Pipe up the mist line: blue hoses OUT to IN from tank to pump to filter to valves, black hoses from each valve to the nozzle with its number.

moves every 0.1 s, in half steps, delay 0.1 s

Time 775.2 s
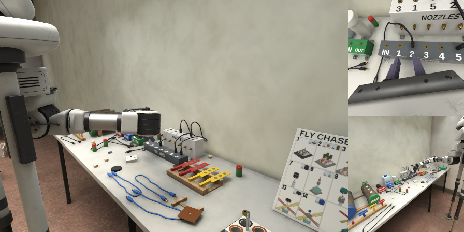C512 R461602560537578550581500441032e475544449

R472498519469512524500
R474498519469512526500
R472496519469510528500
R472498519471510528500
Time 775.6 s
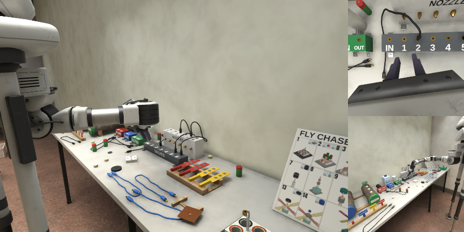C512 R456602564525592529576500435032e472542463

R472498519471510528500e476496567
R472498519471512528500
R474498519471512528500
R474502517473510527500
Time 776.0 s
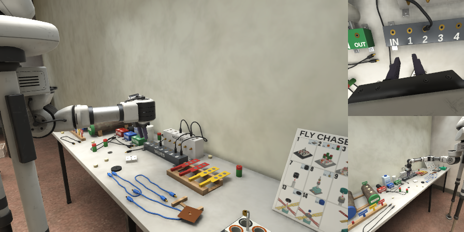C512 R450601567508599508570500429032e467542476

R474502517473510529500
R472500519473510529500
R472500519475512529500
R472502519475512529500
